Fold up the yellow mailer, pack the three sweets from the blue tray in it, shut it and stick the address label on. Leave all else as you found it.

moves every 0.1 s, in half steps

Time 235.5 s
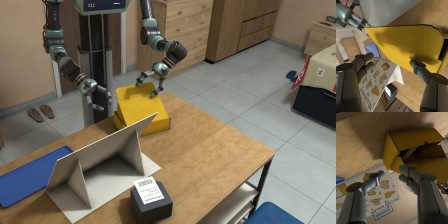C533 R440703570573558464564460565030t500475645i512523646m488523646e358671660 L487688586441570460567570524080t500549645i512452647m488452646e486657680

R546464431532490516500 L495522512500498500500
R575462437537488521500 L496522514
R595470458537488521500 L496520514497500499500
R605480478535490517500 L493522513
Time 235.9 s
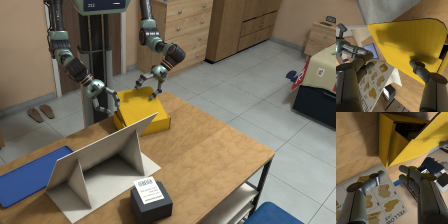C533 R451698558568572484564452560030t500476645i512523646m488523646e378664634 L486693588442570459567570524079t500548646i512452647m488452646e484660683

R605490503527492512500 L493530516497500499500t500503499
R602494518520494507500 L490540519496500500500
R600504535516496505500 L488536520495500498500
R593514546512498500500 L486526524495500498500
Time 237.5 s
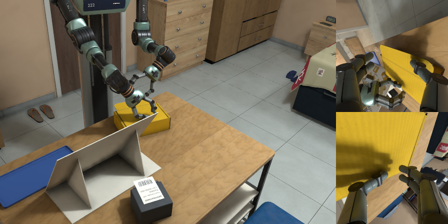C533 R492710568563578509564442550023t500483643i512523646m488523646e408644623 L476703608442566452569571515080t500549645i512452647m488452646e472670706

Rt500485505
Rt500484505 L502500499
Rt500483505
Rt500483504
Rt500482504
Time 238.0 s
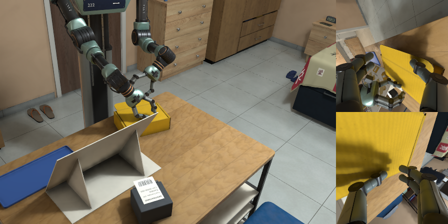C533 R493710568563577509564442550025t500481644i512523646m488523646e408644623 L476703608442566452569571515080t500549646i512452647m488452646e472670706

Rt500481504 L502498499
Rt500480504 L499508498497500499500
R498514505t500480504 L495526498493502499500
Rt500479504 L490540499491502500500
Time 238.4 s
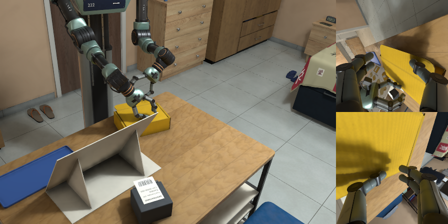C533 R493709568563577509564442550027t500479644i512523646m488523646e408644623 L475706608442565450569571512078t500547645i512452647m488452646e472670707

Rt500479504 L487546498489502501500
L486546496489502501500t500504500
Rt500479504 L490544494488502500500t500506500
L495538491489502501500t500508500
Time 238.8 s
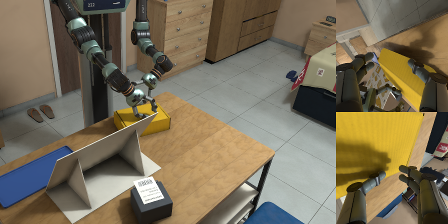C533 R493709569563577509564442550028t500478644i512523646m488523646e408644623 L473714607442561446570572506075t500544645i512452647m488452646e471670708

L500534491492500502500t500508500
Rt500479504 L501532490496500500500t500510500
L503530489t500512500
R496518500t500480504 L505514484t500512500
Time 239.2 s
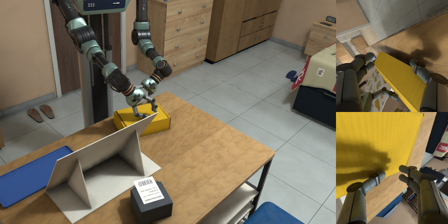C533 R493709569563577509564442551029t500477645i512523646m488523646e408644623 L473720606442559444569572503080t500549645i512452647m488452646e472670708

R496516500 L510492481t500507500
R497514502 L511480482
R495508503t500482503 L511470482t500501500
R494508506t500483503 L510462481502500499500t500498500
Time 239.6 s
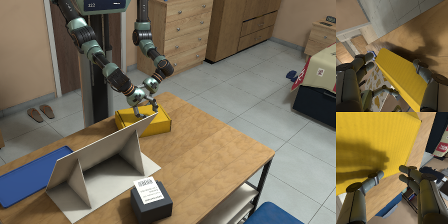C533 R494708567563577508564442551034t500472646i512523646m488523646e409643622 L475717603442559444569572505088t500557645i512452647m488452646e473670706

R492510507t500486502 L509462483507500501500t500496500
R491512508t500489502 L512456480507500501500t500494500
R492512507t500490502 L512456477508500498500t500492501
R492512507t500491502 L513454474510500497500t500492501
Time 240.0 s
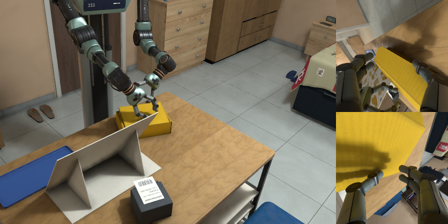C533 R494706566563577507564443552033t500472646i512523646m488523646e409643622 L477710601442564449568572512085t500554645i512452647m488452646e474669702

R493516508t500492502 L514456472513500499500t500492501
R494518510t500492501 L515460469514502501500t500492500
Rt500492501 L515466469514502504500t500493500
R494522515t500491502 L515472469515502506500
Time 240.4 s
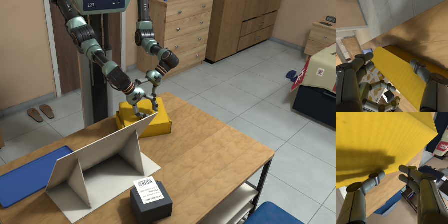C533 R494705564563577507564443552029t500477645i512523646m488523646e409642621 L480704597440568458566572523081t500550645i512452647m488452646e478666694

Rt500491502 L515482469517502506500
Rt500490503 L513486474513502507500t500495500
L509488483504502502500
L505490493
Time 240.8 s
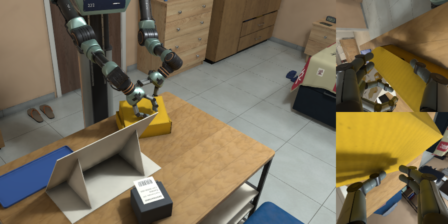C533 R494705564563577507564443552027t500479644i512523646m488523646e409642621 L481703594437569464563572529080t500550645i512452647m488452646e483662686

Rt500488504 Lt500494500
hold
Rt500487504
hold
L507492487497510499500
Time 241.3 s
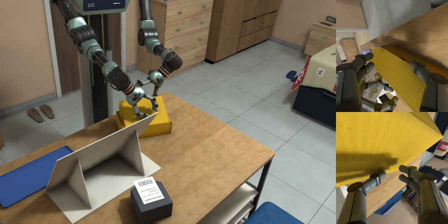C533 R494705564563577507564443552027t500478644i512523646m488523646e409642621 L481703594437569464563572529080t500549646i512452647m488452646e483662686

L512490480497520499500t500495500
R496524521t500486504 L513490474496520498500
R494524522 L513490474496514498500
L511490478
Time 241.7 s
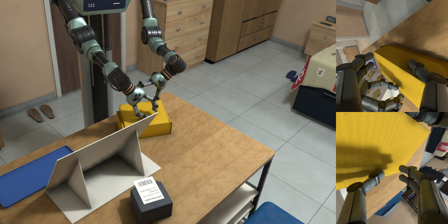C533 R494706565563577508564443551032t500474646i512523646m488523646e409642621 L483703590433569473566572522077t500546646i512452647m488452646e487656679

L509492479496504498500t500499500
R492514514 Lt500501500
Rt500493501
Rt500494501 L500494491t500501500
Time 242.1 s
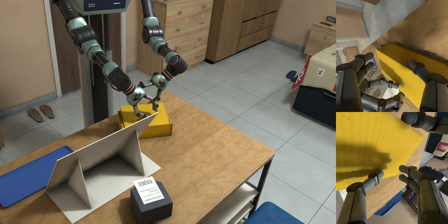C533 R494706565563577508564443551033t500473647i512523646m488523646e409642621 L484702589433569473566572521078t500547645i512452647m488452646e489654676

hold
Rt500495501 Lt500501500
R495508507 L501492497
R495504503t500496500 L498488504t500501500
R496498500 L496486509t500501500
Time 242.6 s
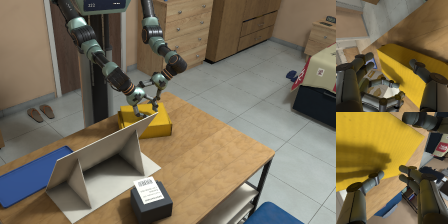C533 R494706565563577509564442551032t500474646i512523646m488523646e409642621 L484701589433569473566572521079t500548645i512452647m488452646e488655677

R498492497t500497500 L493488513
R500486496 L492486518
R502480495t500501500 L489484525
R500478496t500504499 L489480525
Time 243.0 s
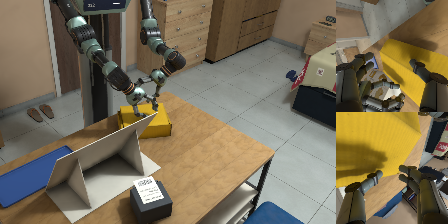C533 R494705564562578510564442550035t500471646i512523646m488523646e409640619 L483699592434569472567572520080t500549645i512452647m488452646e486658681

R502478495500502500500t500505499 L487480526
R508474491500510500500 L486474528496504500500
R515472487500520500500 L487470530492508498500
R520470482500526500500 L487468535488510495500
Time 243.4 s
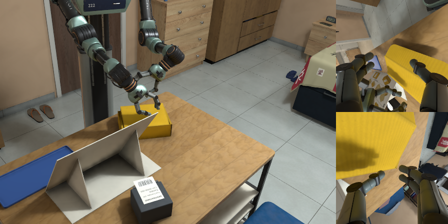C533 R497699561563578505568442545030t500476645i512523646m488523646e411639619 L480694598433569472568572516080t500549645i512452647m488452646e483661686

R518472483500528500500 L486470533486510496500
R512478489499518498500 L491480521492508498500
L496490509497504499500
R498498501
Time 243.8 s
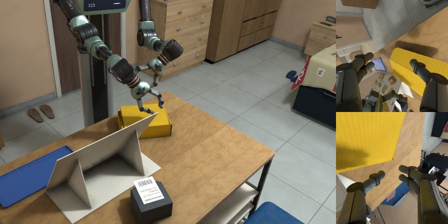C533 R500695558563577497573442536030t500476645i512523646m488523646e412639621 L478689603434569471570571507080t500549645i512452647m488452646e481664690

hold
hold
hold
R497496506
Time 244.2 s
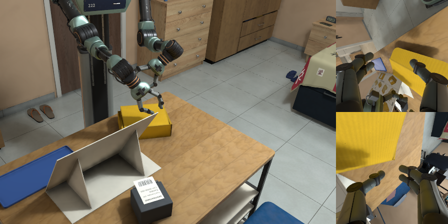C533 R500695558563577497573442536030t500476645i512523646m488523646e412639621 L478689603433569471570571507080t500549645i512452647m488452646e481664690

R497496506 L498498504
hold
L497498502
hold
hold
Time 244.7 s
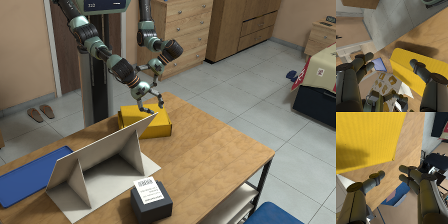C533 R500695558563577497573442536030t500476645i512523646m488523646e412640621 L478689603433569471570571507080t500549645i512452647m488452646e481664690

R497502502 L498502501
R498514504e502512496 L498516501e502514496
R498530504e502530496 L499532503e502532496
R498540504e502538496 L499540503e502542499
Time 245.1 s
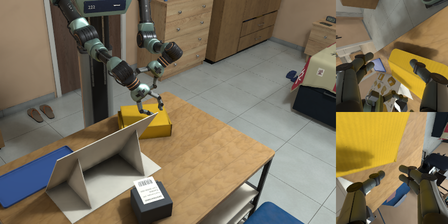C533 R499699558563577497573442536030t500476645i512523646m488523646e412643621 L478693603433569471570571507080t500549645i512452647m488452646e481667690

R498538501e502536496 L498538501e502540496
R498528501e502530496 L498530501e502534496
R497512502e502514496
hold
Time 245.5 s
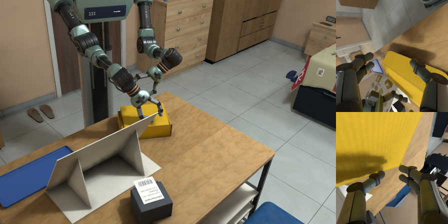C533 R500706558563577497573442536030t500476645i512523646m488523646e412650621 L478700603433569471570571508080t500549645i512452647m488452646e480674690

R498496504
hold
hold
R498500504503502501500 L495520507491502500500
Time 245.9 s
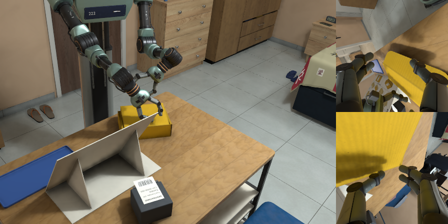C533 R499706558563577497573442536030t500476645i512523646m488523646e412650621 L478700603433569471570571507080t500549645i512452647m488452646e480674690

R498502504 L493538511479504500500
R497504506505502502500 L492544514475504500500
R495508507507502501500 L493542513478502501500
R494508506506502499500 L498540505482502501500
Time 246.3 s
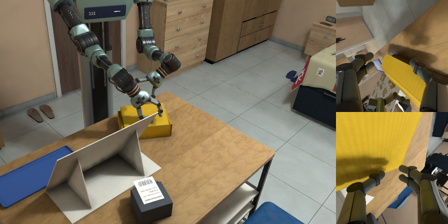C533 R499707559563578499574441532030t500476645i512523646m488523646e412649620 L477708605432563462569572494080t500549645i512452647m488452646e479677697

R496508505 L501536497485502502500
R497508506 L502522487489502501500
R498510508t500498501 L505516484494500501500
R497510511 L505510481
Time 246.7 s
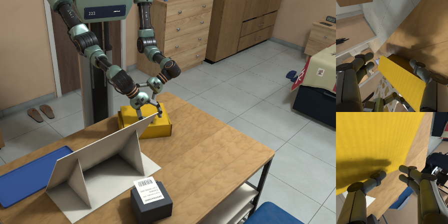C533 R499708559563577499574440531027t500479644i512523646m488523646e412649620 L477714603430558458568572487080t500549645i512452647m488452646e481677698

Rt500496502 L506508483
R500508512t500494502
hold
Rt500492502
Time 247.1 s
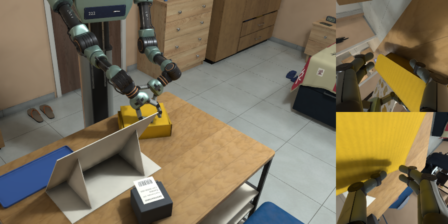C533 R499708559563577498574440531026t500480644i512523646m488523646e412650621 L478716600431558458568572488080t500549645i512452647m488452646e482676696

Rt500492503
Rt500491503 L500496500
Rt500491503 L500488504
Rt500490503 L499480510
R499512510 L500486504
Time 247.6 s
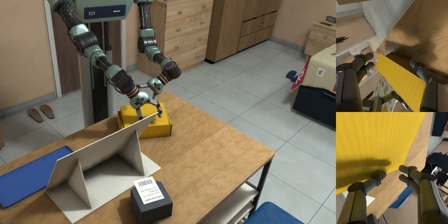C533 R499708559563577498574440531027t500479645i512523646m488523646e412650621 L478714601431558457568572488080t500549645i512452647m488452646e481677697

R499514510t500490503 L502496496t500501500
Rt500489503 L505504488
R500516512 L506506483
Rt500488503 L507504480
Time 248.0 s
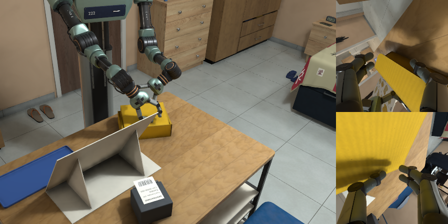C533 R499708559564577498574440531027t500478645i512523646m488523646e412649620 L478715600431558458568572488080t500549646i512452647m488452646e482676695

R499516514 L507500480
Rt500487503 L507494480
R499516514 L506490483
Rt500486503
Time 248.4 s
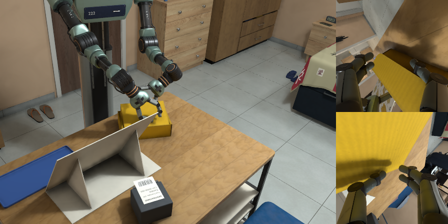C533 R499707559564577498574440532028t500478645i512523646m488523646e412650621 L479714596431558457568573488080t500549646i512452647m488452646e483674691

Rt500486503
Rt500485503
hold
Rt500485503 L501494497
R499518514t500485503 L503488494
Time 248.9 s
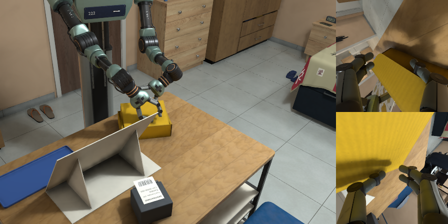C533 R499707559564577498574440532029t500477645i512523646m488523646e412650621 L479714595431558457568573488080t500549646i512452647m488452646e484674691

R499516514 L504478491
R499514514t500485503 L505474488
R498512513 L505472488502504499500
R498514513 L505472488504504500500
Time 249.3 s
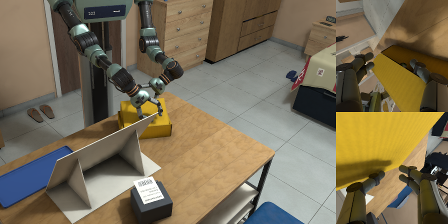C533 R499706559564577498574440532030t500476645i512523646m488523646e412649621 L480709593430558459568573489080t500549646i512452647m488452646e484673689

R498514513t500487503 L504474491504502500500
L503484494
hold
Rt500488502
Rt500489502
L502494499t500500499
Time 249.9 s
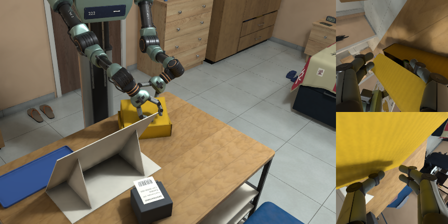C533 R500706558564577498573440532031t500475645i512523646m488523646e412649621 L480707592430559459567573490080t500549646i512452647m488452646e485672687

L502488495503502501500
Rt500490502 L504484491507502501500
Rt500490503 L503482489510504501500
L504482486507504501500
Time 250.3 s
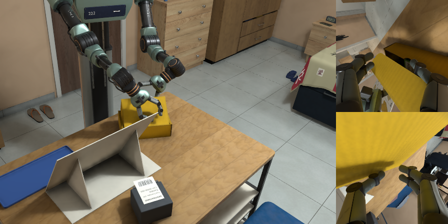C533 R500706558564577498574440532030t500476645i512523646m488523646e412649621 L481705592429560462567574493080t500549645i512452647m488452646e486670684

Rt500490503 L505484484507502501500t500500501
R497520515 L505486481507502501500
L506488478507504501500
R496522518t500491502 L505490476507504501500
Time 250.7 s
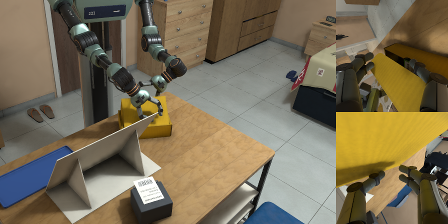C533 R500705558564577497573440533030t500476645i512523646m488523646e412649620 L481704590428561468565576501079t500548645i512452647m488452646e488667679

L503490477
Lt500503500
hold
Rt500492502 Lt500504500
L502492487
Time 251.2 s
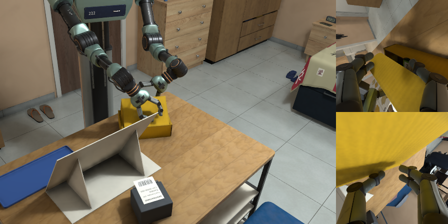C533 R500705558564577496573440533030t500476645i512523646m488523646e412649620 L482703589427562471564577505078t500547646i512452647m488452646e489665677

L502492492490504499500t500504500
R496522518 L502492499488506500500t500504500
R497522515508500502500 L502490503488506500500t500504500
R499520514508502502500 L503488505490506503500
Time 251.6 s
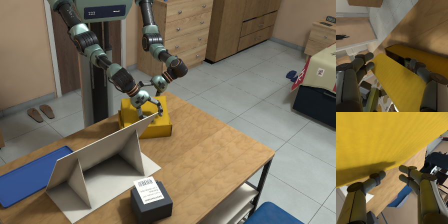C533 R499706558564577497573440532028t500477645i512523646m488523646e412648620 L481703590426561470563578502080t500550646i512452647m488452646e489666679

R499520514508502502500 L506486503492506509500
L510488501492506514500
Rt500489503 L510490494495506512500
R499518514507500501500 L507492489t500499500
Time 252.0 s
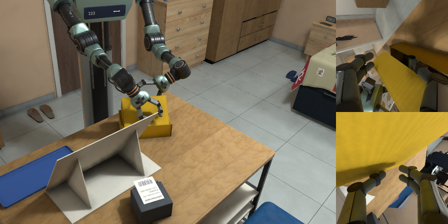C533 R499706558563577498574440530028t500478645i512523646m488523646e412647619 L483701590421552469556583497083t500552646i512452647m488452646e493665678

Rt500489503 L504494486
L504496486500502500500t500498500
hold
Rt500488503 Lt500498500
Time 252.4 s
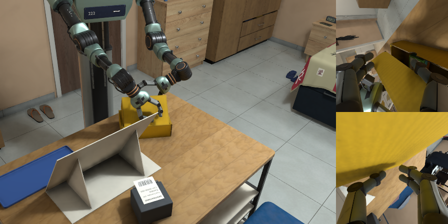C533 R499706557563577499574440529028t500478645i512523646m488523646e412647619 L483701588420552470555583497082t500551646i512452647m488452646e494662676

Lt500498500
hold
Rt500487503
R499522519 L501498497502502499500
R498526522 L501498497504502500500
R498530522 L501500497507504501500t500499500
